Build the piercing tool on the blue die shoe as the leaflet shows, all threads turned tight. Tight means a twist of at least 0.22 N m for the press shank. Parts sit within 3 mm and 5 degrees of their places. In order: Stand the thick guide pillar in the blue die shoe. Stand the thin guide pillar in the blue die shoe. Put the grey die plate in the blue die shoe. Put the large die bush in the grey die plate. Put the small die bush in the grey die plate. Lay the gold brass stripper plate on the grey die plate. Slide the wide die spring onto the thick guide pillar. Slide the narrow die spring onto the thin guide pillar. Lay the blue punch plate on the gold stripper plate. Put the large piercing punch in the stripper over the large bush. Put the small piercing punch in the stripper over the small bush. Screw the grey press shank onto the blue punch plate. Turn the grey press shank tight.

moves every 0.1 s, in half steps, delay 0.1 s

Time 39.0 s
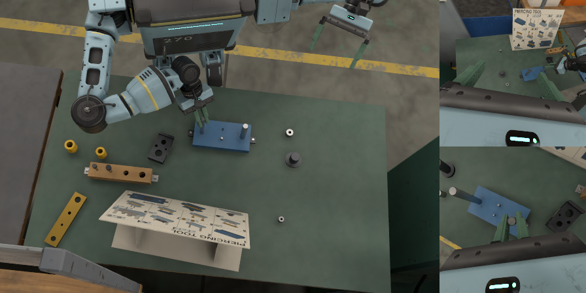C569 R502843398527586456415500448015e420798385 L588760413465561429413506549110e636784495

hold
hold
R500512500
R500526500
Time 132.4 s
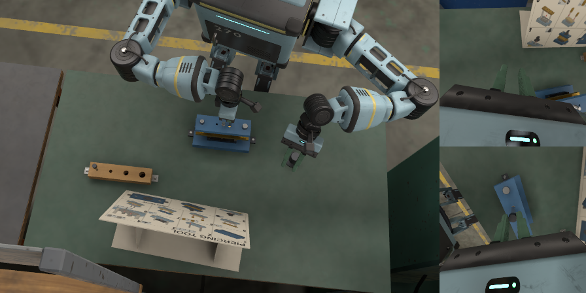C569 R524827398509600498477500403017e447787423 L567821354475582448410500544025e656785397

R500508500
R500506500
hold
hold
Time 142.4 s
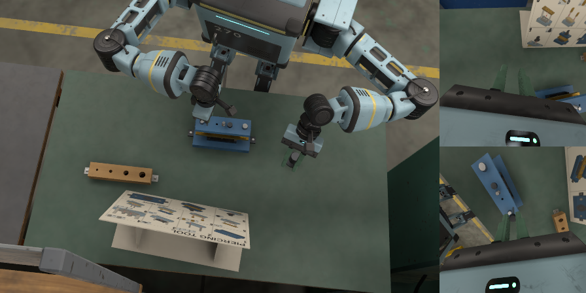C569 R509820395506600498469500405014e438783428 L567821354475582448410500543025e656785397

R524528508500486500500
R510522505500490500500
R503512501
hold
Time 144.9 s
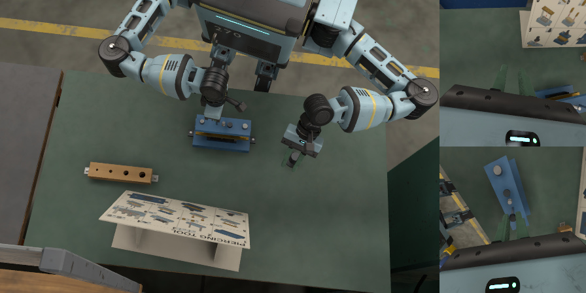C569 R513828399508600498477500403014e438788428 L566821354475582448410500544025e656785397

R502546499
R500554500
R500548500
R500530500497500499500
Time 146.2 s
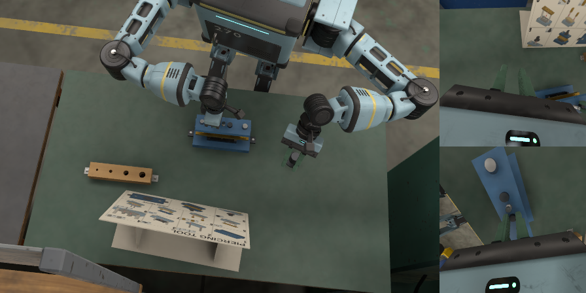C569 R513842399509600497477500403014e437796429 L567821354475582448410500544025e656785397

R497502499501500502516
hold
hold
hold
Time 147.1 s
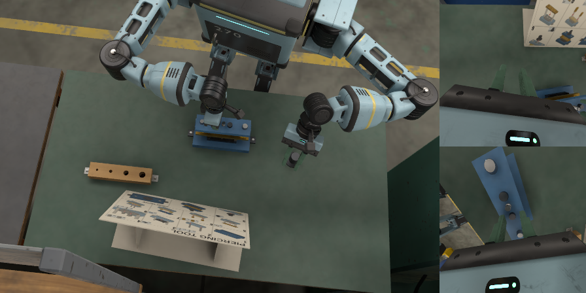C569 R512837398509599497473499404030e437794429 L569822357481584449406499535043e656785396

R434426505494552483500e426468549 L541522547523454494500
R408430506491562482500 L540532549526448495500
R396442507489564483500 L537542548526446497500
R389454505488564485500 L533552543528446500500
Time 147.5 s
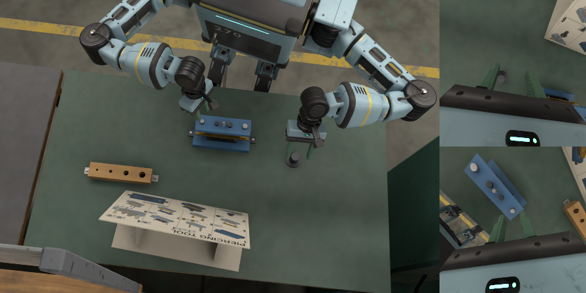C569 R494822400518597483434499425030e418788443 L577828367500592462400499498054e654786395

R384462504486564486500 L528558536527446503500
R382468505482562487500 L521562528525446505500e501512502
R376474505482562492500 L513564525526446507500
R374484506481564494500 L508562521523448511500
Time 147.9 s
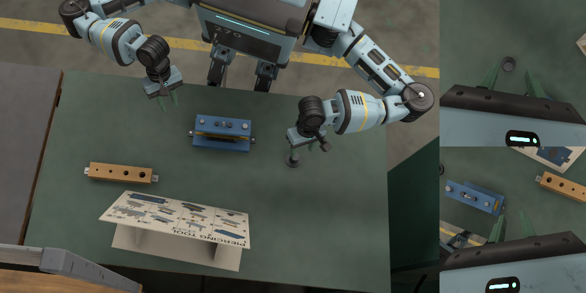C569 R468815401514592463407500464030e403788467 L582842374507598483409499458054e655789396

R374494506481564494500 L506560515521450511500
R377508507480562497500e475500601 L503550509517460511500
R385524506481560501500e483502587 L500536504510470509500
R419536505485548501500 L499524503507480508500
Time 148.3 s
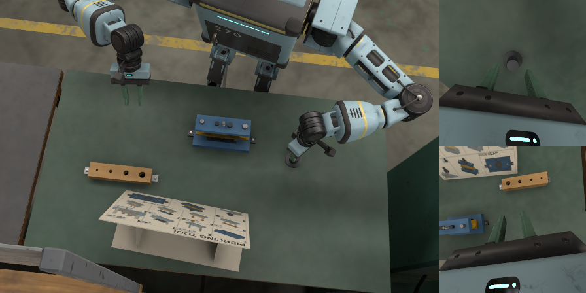C569 R442816402494585447401500511030e397788489 L583853376502600497427500432054e656793397

R456542503490534502500 L499518503506486504500
R483526500494518502500 L500510500
R496508500 L500504500501498502500
hold
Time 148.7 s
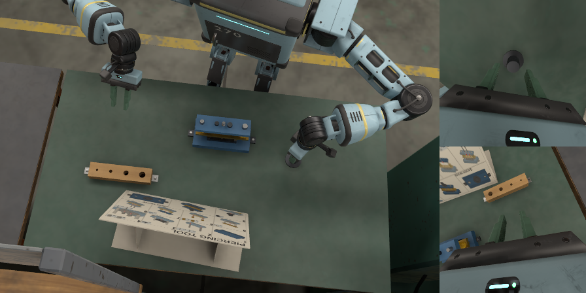C569 R436822403485582445404501527030e397790492 L583855376500600500432500427054e657794398

L500498500
hold
hold
L498518501
L496536501
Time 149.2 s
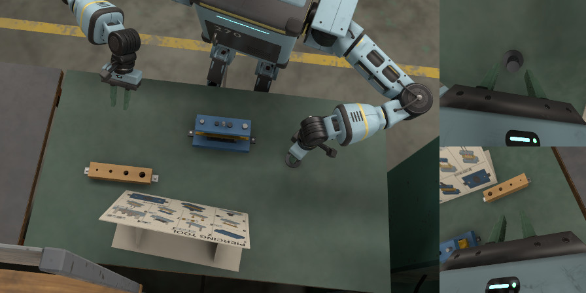C569 R436822403485582445404500527030e397790492 L583855376500600500431500427054e657794398

L496544501500502500500
L497542499
L499534498
L503526501
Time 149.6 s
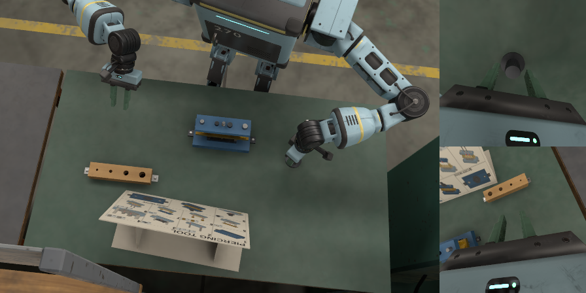C569 R436822403485582445404500526030e396790492 L582864376500600500431500428054e656797398

L501514502
hold
hold
hold
L500500500500500500460
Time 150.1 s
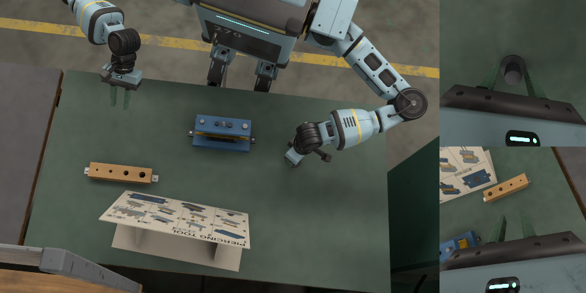C569 R436822403485582445404500526030e397790492 L582867376500600500431500428054e655798398

L500500500500500500460
L500500500500500500460
L500500500500500500468
hold
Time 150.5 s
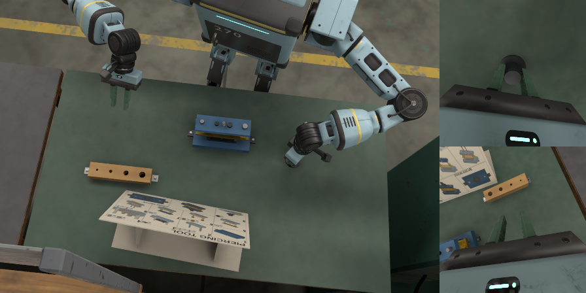C569 R436822403485582445404500526030e396790492 L582867376500600500431500428032e655798398

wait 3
L496474500
L488448502500502500500
L469428509500506500500
L447418518499508498500e463480463
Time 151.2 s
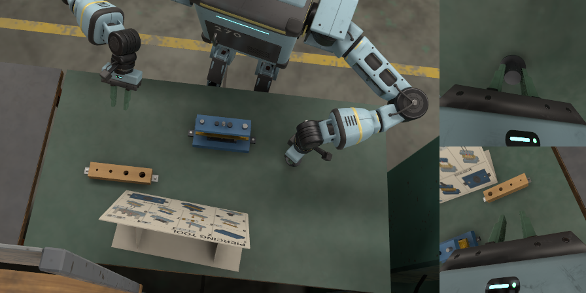C569 R436822403485582445404500526030e397790492 L581862376500600500430499428032e655797397

L429418522499510498500e443478449
L419426524500510500500e430482445
R500502500 L412432528500510500500e420486444
L410436529500510500500e408482447
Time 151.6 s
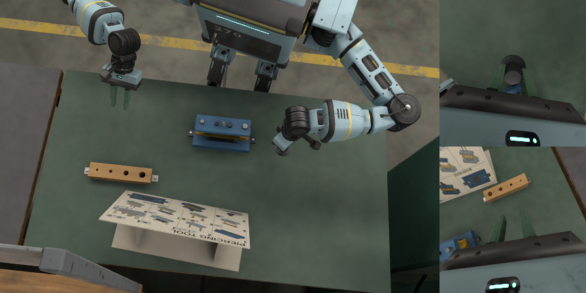C569 R436822403485582445404500527030e397790492 L564843382500600499425500434032e639792384

L406442528500510500500e401478451
L404448529502510499500e395478458
L400452530500510500500e387478465
L399462533501510502500e388478475
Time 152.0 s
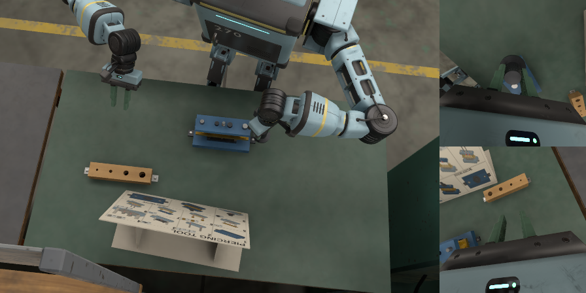C569 R436822403485582445404500526030e397790492 L544831389501600500420500440032e616787375

L401474532501510502500
L407486530500510500500
L428508525500506500500
L454522515499504503500
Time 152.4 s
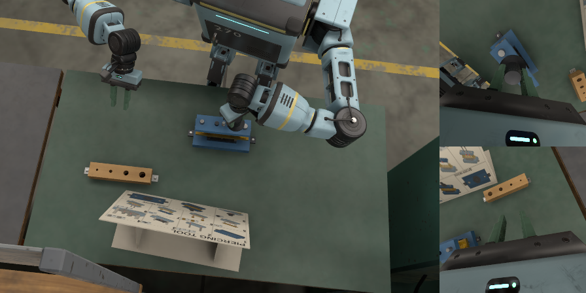C569 R436822403485582445404500526030e397790492 L523827396501600500416501446032e594785373

L479524506501504502500
L494520502
L498510501
L500502500
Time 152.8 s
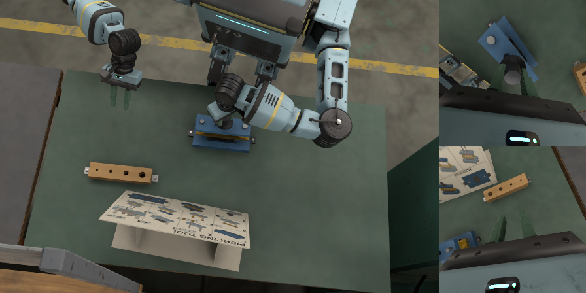C569 R436822403485582445404500526030e397790492 L519832397500600500415500447032e591788373

hold
hold
hold
L499504503
L497508503498500501500
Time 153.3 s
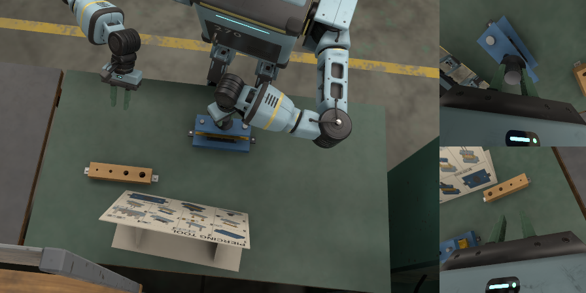C569 R436822403485582445404500526030e397790492 L518832397500600500415500447032e591788373

L497510503
L498508501
L500506500
L500504500
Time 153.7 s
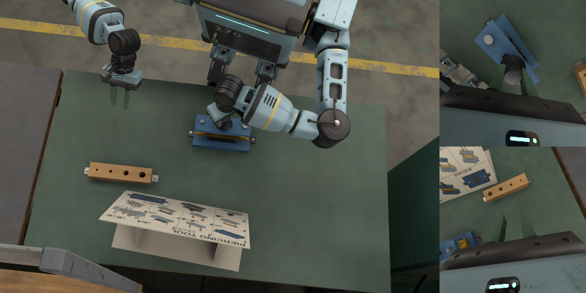C569 R436822403485582445404500526030e397790492 L518834398500600499415500447032e591789373

L500502500
hold
hold
L500502500500546500500
L500502500500594500500
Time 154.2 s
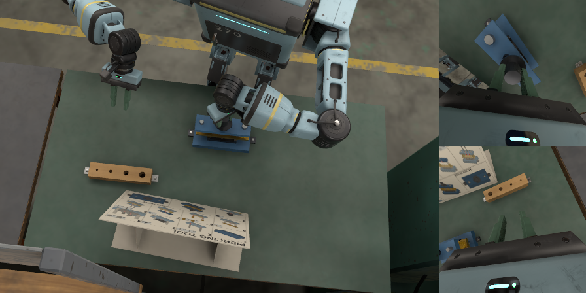C569 R436822403485582445404500526030e397790492 L518834398500600499413499451032e591789373

L500502500502610499500
L500502500502610499500
L500502500500610500500
L500502500500610500500
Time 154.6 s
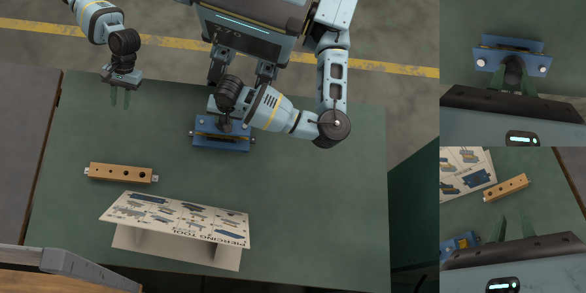C569 R436822403485582445404500526030e397790492 L518835398500600499405500531032e591789373

L500502500502610499500e502494499
L500502500500610500500
L502502499499610498500
L502502499499610498500
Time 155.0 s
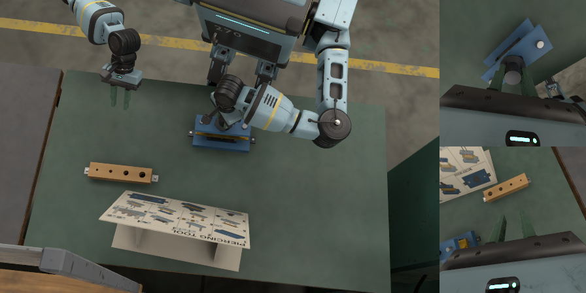C569 R436822403485582445404500526030e397790492 L518835398499600499469500595032e591789373

L502502499499610498500
L502502499499610498500
L502502499499610498500
L502502499499610498500
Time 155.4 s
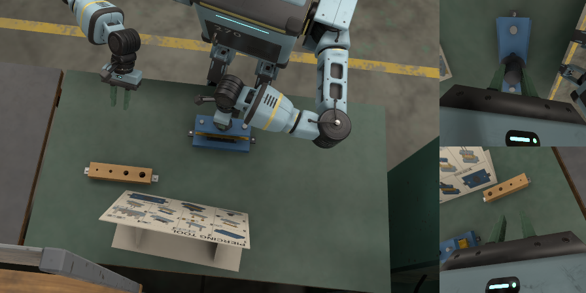C569 R436822403485582445404500526030e397790492 L518835398499600500540501592032e591789373

L502502499499610498500
L501502497499610498500
L501502497500612500500e500494500
L501502497500610500500
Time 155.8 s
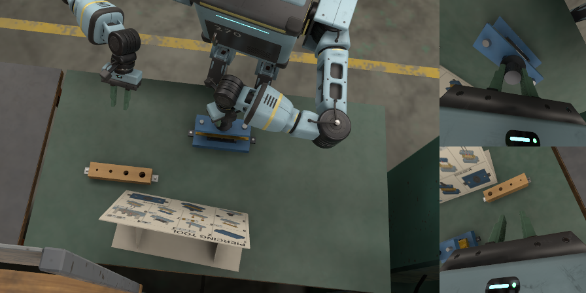C569 R436822403485582445404500526030e397790492 L518835398500600500598500522032e591789373

L501502497500610500500
L499502498500610500500
L499502498500610500500
L499502498500610500500
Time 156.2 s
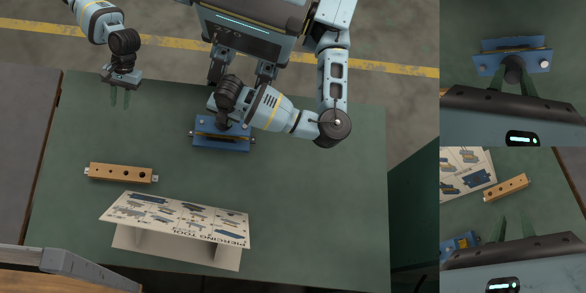C569 R436822403485582445404500526030e397790492 L518835398500600500582500442032e591788373

L499502498500610500500
L499502498500610500500
L500502500500610500500e500494500
L500502500500602500500
